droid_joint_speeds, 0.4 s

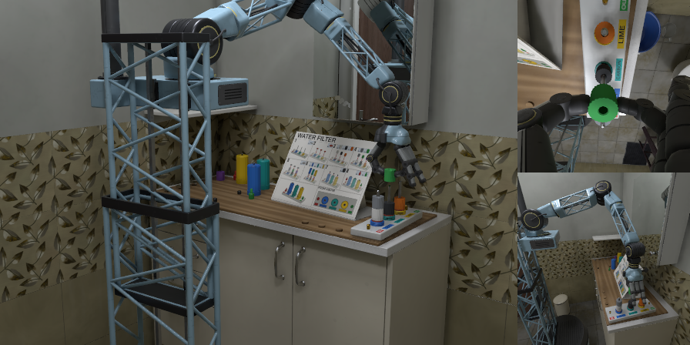R joints 5 69 -44 98 68 45 10, 605 -399 1051, 0 0 -100, -8 -100 0, 30, tips 0 -28 157, 30 103 174, 0 25 159, -30 96 176. Torso joints 853. Base. Camera -1349 -1188 1493, 81 55 -20, 56 -83 0

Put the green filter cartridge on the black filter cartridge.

[0.01, 0.02, 0.02, -0.02, 0.01, -0.01, 0.00, 0.90, 0.000, 0.000, 0.000, 0.000, 0.000, 0.000, 0.000, 0.000, 0.000, 0.000, 0.000, 0.000, 0.000, 0.000, 0.000, 0.000]
